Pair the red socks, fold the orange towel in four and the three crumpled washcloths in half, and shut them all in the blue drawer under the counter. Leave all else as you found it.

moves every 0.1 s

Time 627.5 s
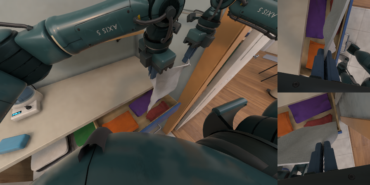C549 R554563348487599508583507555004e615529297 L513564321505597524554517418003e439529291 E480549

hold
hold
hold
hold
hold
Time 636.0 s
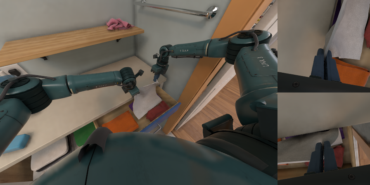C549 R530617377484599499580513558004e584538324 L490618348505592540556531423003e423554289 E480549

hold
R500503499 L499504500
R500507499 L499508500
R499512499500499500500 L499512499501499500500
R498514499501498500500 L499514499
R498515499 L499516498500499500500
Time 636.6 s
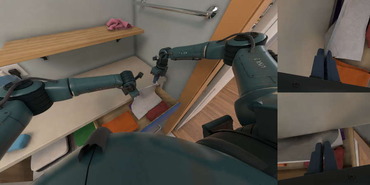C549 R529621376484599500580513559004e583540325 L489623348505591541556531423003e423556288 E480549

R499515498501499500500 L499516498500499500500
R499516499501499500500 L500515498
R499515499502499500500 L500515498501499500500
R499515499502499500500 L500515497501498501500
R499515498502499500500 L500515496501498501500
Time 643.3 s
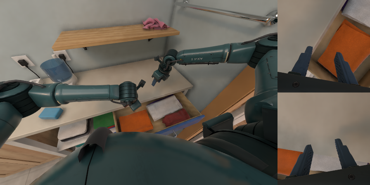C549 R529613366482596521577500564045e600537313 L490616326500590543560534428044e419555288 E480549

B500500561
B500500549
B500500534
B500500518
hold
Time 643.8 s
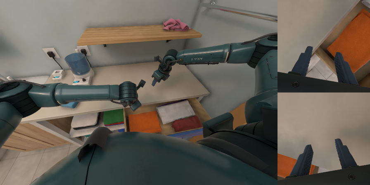C549 R529613366483596521577500564045e598537316 L490616326500590543560534428044e417555287 E480549

hold
hold
hold
R500498500500500500495
R502490501501502501500 L499498499500500497500
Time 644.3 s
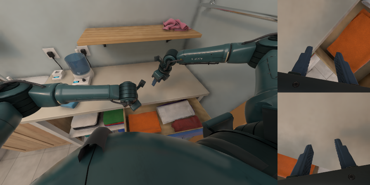C549 R529613366482596522577500564040e598537316 L490616326500590543560534428044e417555286 E480549

R505479502503504502500 L497496498500499494500
R508466504505506503500 L494494497500498491500
R509457506507508503500 L493492497499498489500
R511454508507509504500 L493491497499498488500
R512455509507509504500 L493491497500498488500
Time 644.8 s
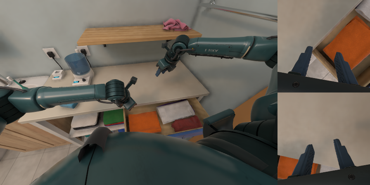C549 R533593368480592534585499553040e605534309 L487612324515589542568522430044e407557282 E480549

R514455510507509504500 L493492496500498487500
R515455511507509504500e512493486 L493491495499498487500
R516456512507510504500e511494487 L492490495499498487500
R516456513508510504500e508494489 L493490496500498486500
R517457514508510504500 L492490496501498487500
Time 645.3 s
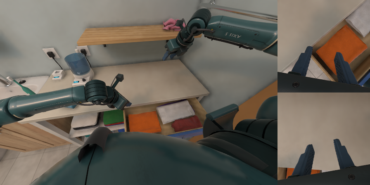C549 R541570374481585550593499538040e611531303 L483607322535583543573504432044e395560272 E480549

R518457516508510503500 L492489496502498489500
R519458519507510502500 L492489495504499492500
R519460521507509502500 L492490496506500494500
R519462523507508501500 L492491496506500495500
R519464526507509501500 L493491496506500494500
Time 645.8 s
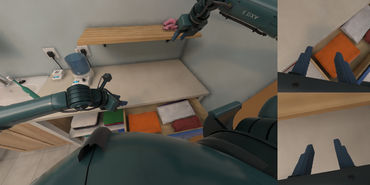C549 R552548385487577563598499522040e611529301 L479601320545574550575500433044e386562263 E480549

R519467531507509501500 L493490496506500494500
R519471535507510501500 L492489496507500494500
R519480539507510501500e488489510 L491489495507500494500
R517490542507509501500e487491511 L491490495507500494500
R514498545506508501500 L492491496507500494500
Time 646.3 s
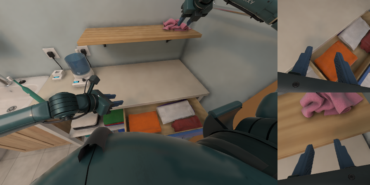C549 R561538404496569573600500505040e605524306 L475596317552562559575500434044e379564252 E480549

R510504546505506500500 L494492497506500494500
R506507542504505499500 L495494498505500495500
R504508535504504500500 L496496498504501497500
R503508525503503500500 L497497498503501498500
R502507517 L498498499502500498500
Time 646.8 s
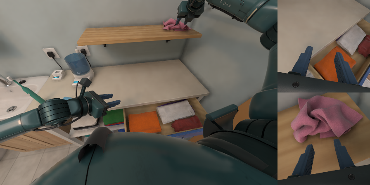C549 R564541422502565576600500497040e595523315 L472593316556554563574500433044e376565245 E480549

R500505509
R499502504501500500500
R500500500
hold
R500500500
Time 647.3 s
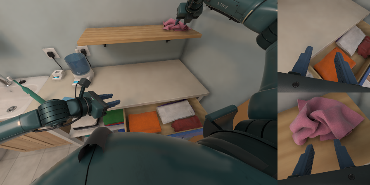C549 R564542424502564577600500497040e593523316 L472593316557553563574500433044e375566244 E480549

R499502504500501500500
R499503508501502500500
R500506512501504500500
R501508514502505500500
R500509514502505500500
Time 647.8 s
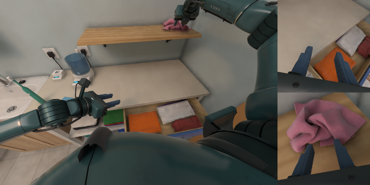C549 R564544429507563578600500491040e590524319 L472593316557553563574500433044e376566244 E480549

R501510513502504500500
R501510511501503500500
R501510509
R500508506
R501506504
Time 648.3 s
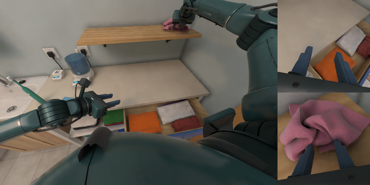C549 R565549434510562578599500487040e585526322 L472593316557553563574500433044e376566244 E480549

hold
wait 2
R500500500
hold
R503501501
R507501501
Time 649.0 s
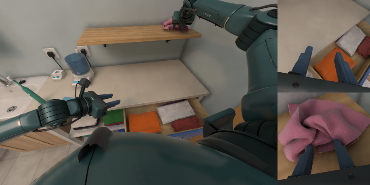C549 R565550434510562578599500488040e585526322 L472593316557553563574500433044e376566244 E480549

R509501501
R509500501501500499500
R506500501
hold
hold
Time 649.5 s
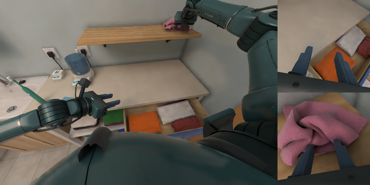C549 R568550435510561579599499488040e586527322 L472593316557553563574500433044e376566244 E480549

hold
R500501500
R500503500
R500504500
R500504500
R500505500
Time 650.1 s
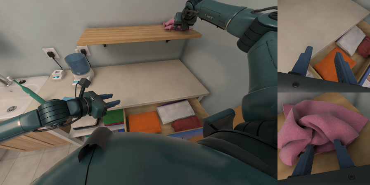C549 R568551435510561579599499487040e586527322 L472593316557553563574500433044e376566244 E480549

R500505500
hold
hold
R501505500
hold
hold
R500505501
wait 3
R501505500499500501493
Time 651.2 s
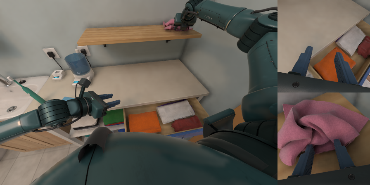C549 R568551435510560579599499488040e586527322 L472593316557553563574500433044e376566244 E480549

hold
R500505500498500500493
R499506501498500500493
R499505501
R499505501499500501493
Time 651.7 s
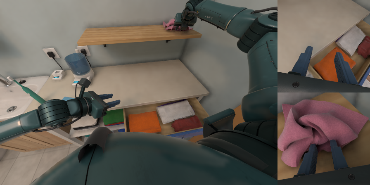C549 R569551435510561579599499487027e587527322 L472593316557553563574500433044e376566244 E480549

hold
R499506501499499500493
hold
R499505501499500500495
hold
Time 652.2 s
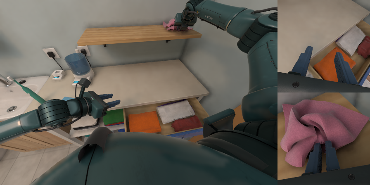C549 R569551435510560579599499488008e587527322 L472593316557553563574500433044e376566244 E480549

R499506501499500501497
hold
R500505501499500500497
hold
hold
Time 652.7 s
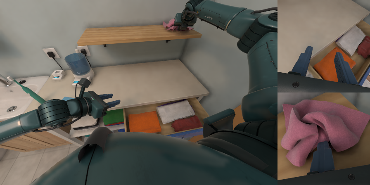C549 R568551435510560579599500488000e587527322 L472593316557553563574500433044e376566244 E480549

R500506501
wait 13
R500502497498501500540
R499497492498502500540
R496492488498503500540
R492487485499504500533
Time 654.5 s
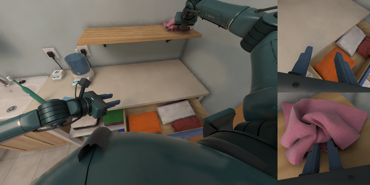C549 R568550432512562578599500485020e588526320 L472593316557553563574500433044e375566244 E480549

R487488485499507500500
R484493487499510501500
R480497491500511500500
R480499494500511500500
R481501497500510500500
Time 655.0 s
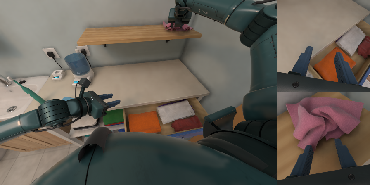C549 R559546426524562574595500469044e583523322 L472593316557553563574500433044e376566244 E480549

R485503501500508500500
R488504503500506500500
R492504503500504500500
R496502502
hold
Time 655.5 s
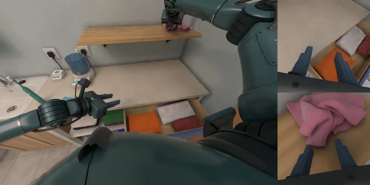C549 R554548427532562572592500460044e576522325 L472593316557553563574500433044e376566244 E480549

hold
hold
R500500501500502500500
R500500502500504500500
R500501505500506500500
R501502506500507500500
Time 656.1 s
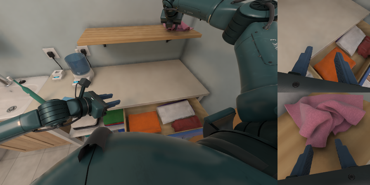C549 R554548428535562570589500455044e572522326 L472593316557553563574500433044e376566244 E480549

R501503507501508499500
R502503508501507499500
R503504508
R503505507500502500500
R503506505
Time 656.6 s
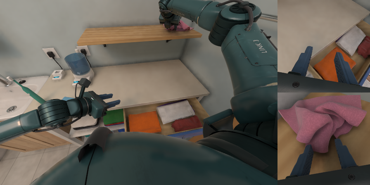C549 R555550432542562566585500447044e564524328 L472593316557553563574500433044e376566244 E480549

R501504504
R501502502
hold
hold
R500500500500500500493
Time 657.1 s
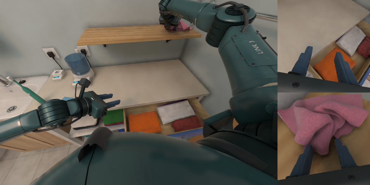C549 R556551433542562566585500447044e563525329 L472593316557553563574500433044e375566244 E480549

hold
hold
R500500500500500500493
hold
R500500500500500500493
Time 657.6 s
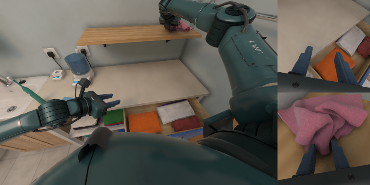C549 R556551433542562566585500447030e563525329 L472593316557553563574500433044e376566244 E480549

hold
R500500500500500500493
hold
R500500500500500500494
hold
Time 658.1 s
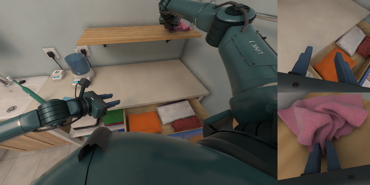C549 R556551433542562566585500447010e563525329 L472593316557553563574500433044e376566244 E480549

R500500500500500500497
hold
R500500500500500500497
hold
hold
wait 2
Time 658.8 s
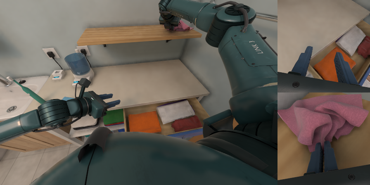C549 R556551433542562566585500447005e563525329 L472593316557553563574500433044e376566244 E480549

R499493499500499500504
R498486497500498500500
R497477493500497500500
R495473490500497500500
R493472487499497501500
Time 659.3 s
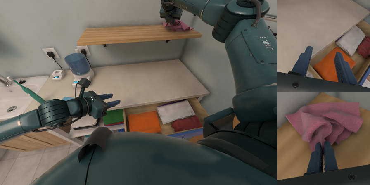C549 R554541429539562568587500450005e565521327 L472593316557553563574500433044e375566244 E480549

R493474485498497502500
R493475482497497502500
R492476481497497501500
R490477480497498501500
R490479479497498501500
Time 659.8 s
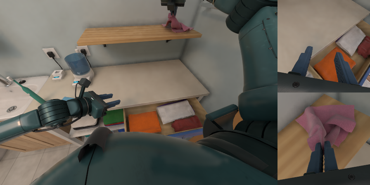C549 R549528420534566567589500454005e570514324 L472593316557553563574500433044e376566244 E480549

R489481478496497502500
R489482476496497502500
R488484475497498502500e506487492
R487487474497498501500
R486491473496497501500
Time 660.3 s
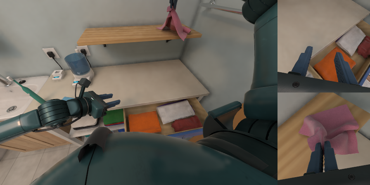C549 R543520407530571564591500458005e573508320 L472593316557553563574500433044e376566244 E480549

R485495472495497502500
R485498472494497502500
R484499471493497502500
R484500471493497502500
R484500471494497502500
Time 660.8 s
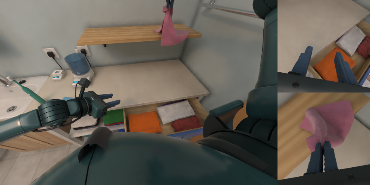C549 R535519391524578558593499463005e576506318 L472593316557553563574500433044e376566244 E480549

R484500472494498501500
R484500472494498501500
R482501472493497501500
R482501472493497502500e497493497
R481500472493497502500e495488494
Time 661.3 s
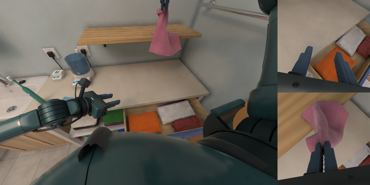C549 R526519377519584550595497468005e575503316 L472593316557553563574500433044e375566244 E480549

R480500473493497502500e494483491
R478502475492497501500e491484492
R477505477492497501500e489486494
R478511480492497501500e489490496
R479517483492497501500e490496500
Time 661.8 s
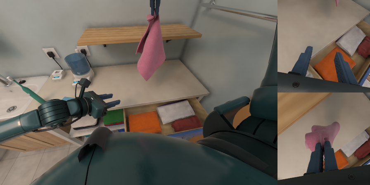C549 R515523365515591539596495473005e571496313 L472593316557553563574500433044e376566244 E480549

R481522485492497501500
R482526488493497500500
R485528492493497500500
R488529495494498501500
R492527497495498501500
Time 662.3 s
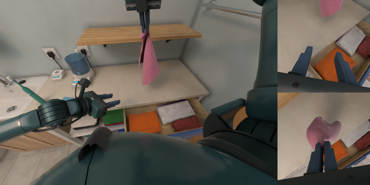C549 R507536360513595529597493478005e567499316 L472593316557553563574500433044e376566244 E480549

R495523498497499501500
R498517499498499501500
R499512500498499501500
R500507500
hold
